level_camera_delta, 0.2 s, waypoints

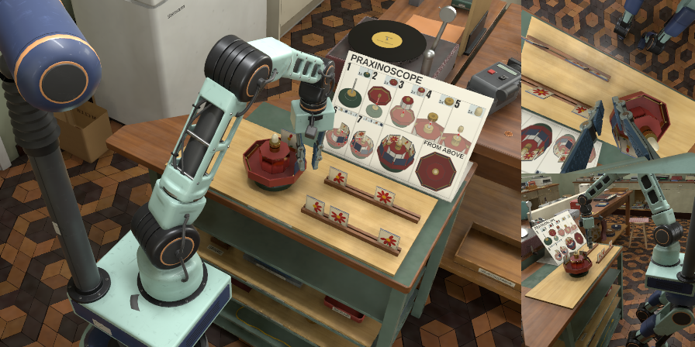R 129 1041 1109, 0 100 0, -99 0 -16, 22. Base. Camera 1996, 0 70 71, 100 0 0

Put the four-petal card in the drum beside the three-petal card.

R515524459500430501500 B500500500
